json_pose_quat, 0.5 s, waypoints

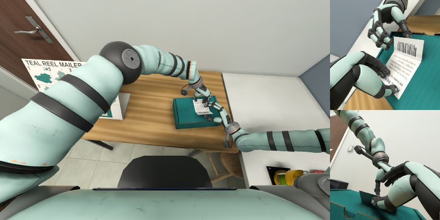R 386 -203 114, 53 75 -41, 61 0 79, 35, tips 13 15 104, 18 63 105, 4 63 105. L 462 -190 91, 4 0 -100, 23 97 1, 26, tips 13 -20 104, 17 -58 105, 3 -59 105. Base. Head 0 53. Camera 122 -1 580, 50 0 -87, 0 -100 0
{"right": {"position": [0.386, -0.203, 0.114], "rotation": [0.025, 0.453, 0.706, 0.544], "gripper": 0.035, "thumb": [0.013, 0.015, 0.104], "index": [0.018, 0.063, 0.105], "middle": [0.004, 0.063, 0.105]}, "left": {"position": [0.462, -0.190, 0.091], "rotation": [0.020, 0.117, 0.993, 0.001], "gripper": 0.026, "thumb": [0.013, -0.020, 0.104], "index": [0.017, -0.058, 0.105], "middle": [0.003, -0.059, 0.105]}, "base": [0.000, 0.000, 0.000], "head": [-0.002, 0.932]}

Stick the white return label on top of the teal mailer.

{"right": {"position": [0.380, -0.203, 0.114], "rotation": [0.024, 0.453, 0.706, 0.544], "thumb": [0.013, 0.015, 0.105]}, "left": {"position": [0.461, -0.190, 0.082], "rotation": [0.019, 0.118, 0.993, -0.003], "gripper": 0.028, "thumb": [0.011, -0.020, 0.104], "index": [0.019, -0.065, 0.106]}}
